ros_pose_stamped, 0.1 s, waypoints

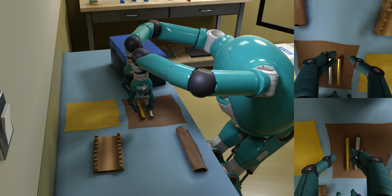R 545 -70 89, -2 0 -100, -100 -1 2, 32, tips 0 -25 146, 12 24 147, -12 24 147. L 541 82 89, -1 0 -100, 100 0 -1, 33, tips 0 26 146, 12 -24 147, -12 -24 146. Base. Camera 745 1161 788, -18 -84 -51, -98 21 0
right_pose: {position: {x: 0.5450, y: -0.0702, z: 0.0887}, orientation: {x: 0.709, y: -0.705, z: -0.006, w: 0.006}}
right_gripper: {position: 0.0324}
right_thumb: {thumb_x: 0.0000, thumb_y: -0.0254, thumb_z: 0.1457}
right_index: {index_x: 0.0115, index_y: 0.0242, index_z: 0.1469}
right_middle: {middle_x: -0.0115, middle_y: 0.0241, middle_z: 0.1471}
left_pose: {position: {x: 0.5414, y: 0.0815, z: 0.0893}, orientation: {x: -0.706, y: -0.708, z: 0.005, w: 0.006}}
left_gripper: {position: 0.0326}
left_thumb: {thumb_x: 0.0000, thumb_y: 0.0257, thumb_z: 0.1459}
left_index: {index_x: 0.0115, index_y: -0.0238, index_z: 0.1467}
left_middle: {middle_x: -0.0115, middle_y: -0.0241, middle_z: 0.1465}
base: {forward: 0.0000, left: 0.0000, turn_left: 0.000}

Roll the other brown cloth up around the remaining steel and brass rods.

right_pose: {position: {x: 0.5446, y: -0.0696, z: 0.0891}, orientation: {x: 0.709, y: -0.705, z: 0.000, w: 0.001}}
right_gripper: {position: 0.0326}
right_thumb: {thumb_x: 0.0000, thumb_y: -0.0261, thumb_z: 0.1459}
right_index: {index_x: 0.0115, index_y: 0.0243, index_z: 0.1469}
right_middle: {middle_x: -0.0115, middle_y: 0.0242, middle_z: 0.1471}
left_pose: {position: {x: 0.5416, y: 0.0825, z: 0.0890}, orientation: {x: -0.706, y: -0.708, z: 0.005, w: 0.006}}
left_gripper: {position: 0.0327}
left_thumb: {thumb_x: 0.0000, thumb_y: 0.0260, thumb_z: 0.1459}
left_index: {index_x: 0.0115, index_y: -0.0242, index_z: 0.1467}
left_middle: {middle_x: -0.0115, middle_y: -0.0242, middle_z: 0.1464}
base: {forward: 0.0013, left: -0.0205, turn_left: 0.001}
